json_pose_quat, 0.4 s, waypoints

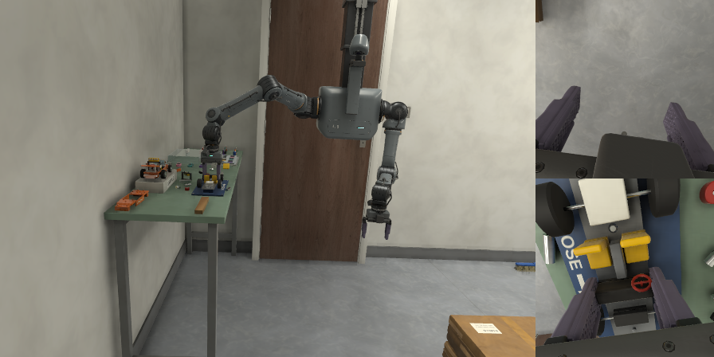R 388 -674 900, 0 1 -100, 8 -100 -1, 53. L 451 107 683, 0 0 -100, 0 -100 0, 94. Base. Camera 2021 -332 1325, -97 -4 -25, -6 100 5
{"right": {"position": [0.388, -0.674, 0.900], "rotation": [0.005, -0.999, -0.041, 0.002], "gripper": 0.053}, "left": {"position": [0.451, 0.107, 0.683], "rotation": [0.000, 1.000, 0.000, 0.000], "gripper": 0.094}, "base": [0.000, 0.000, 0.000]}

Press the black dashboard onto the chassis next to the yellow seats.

{"right": {"position": [0.387, -0.672, 0.902], "rotation": [0.002, -0.999, -0.041, 0.001], "gripper": 0.043}, "left": {"position": [0.450, 0.108, 0.683]}}
